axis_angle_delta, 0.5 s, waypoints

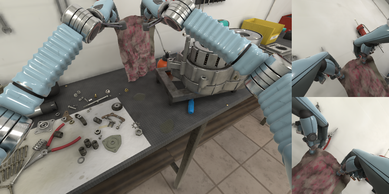R 771 -238 1183, 53 0 -85, 85 7 53, 0, tips 17 83 125, 18 95 128, 6 70 80, -10 65 58, -22 62 51. L 755 -123 1184, 43 -38 -82, -82 21 -53, 0, tips 17 -82 126, 18 -97 128, 6 -67 86, -11 -153 122, -21 -61 53. Head -19 41. Camera 126 -27 1356, 71 -24 -66, -32 -95 0

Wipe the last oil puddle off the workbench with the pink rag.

right position: 0.1 -0.3 -1.2; thumb: 0.1 1.9 -0.9; index: 0.5 -2.4 -1.0; middle: 0.1 -0.1 -0.3; ring: 0.0 0.0 0.0; little: 0.1 0.0 0.0
left position: 0.1 -0.3 -1.4; thumb: 0.2 -2.0 -0.9; index: 0.5 2.4 -1.0; middle: 0.0 0.3 -0.8; ring: 0.0 0.0 0.0; little: 0.0 0.0 0.0
